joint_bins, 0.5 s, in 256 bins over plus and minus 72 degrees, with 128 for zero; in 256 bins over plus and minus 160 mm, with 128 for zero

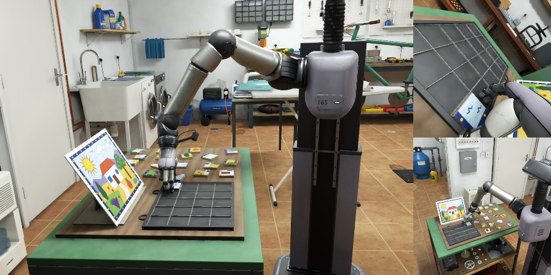R joints 124 33 -37 90 -101 41 54, 416 -458 833, -10 -3 -99, 97 23 -11, 64, tips 13 1 105, 20 77 105, 5 77 105, -8 34 54. Torso joints 770. Base. Camera 1337 -6 1266, -91 -32 -27, -33 94 -4

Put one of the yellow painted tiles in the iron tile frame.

135 125 121 132 126 132 130 202 128 128 128 128 128 128 128 128 128 128 128 129 128 128 128 128
